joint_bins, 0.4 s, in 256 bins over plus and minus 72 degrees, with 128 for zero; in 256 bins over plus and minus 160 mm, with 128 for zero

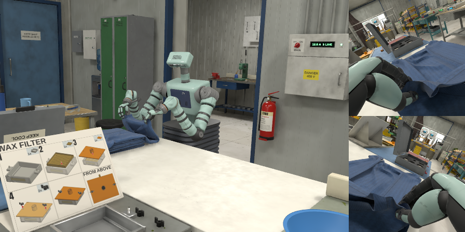R joints 44 14 -4 119 54 -105 67, 578 -104 938, 24 43 -87, 96 1 27, 1, tips 12 32 104, 16 45 105, 3 45 104. L joints 43 12 -2 120 54 -107 66, 575 114 938, 25 -42 -87, -96 -2 -27, 1, tips 14 -34 103, 19 -47 105, 3 -49 104. Torso joints 175. Base. Camera 1997 1622 1386, -73 -66 -19, -67 74 3

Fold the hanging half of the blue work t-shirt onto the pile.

129 128 128 125 127 130 126 0 128 128 128 128 128 128 128 128 128 129 128 128 125 127 130 126 0 128 128 128 128 128 128 128 128 128 128 130 128 128
